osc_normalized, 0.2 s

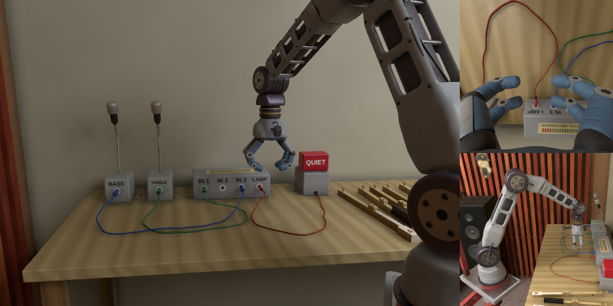R 735 -308 129, -1 1 -100, 82 57 0, 45, tips 19 -31 131, 18 30 130, -18 30 131, -18 -30 131. Base. Camera 423 624 396, 41 -88 -22, -91 -42 0

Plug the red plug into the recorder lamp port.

done
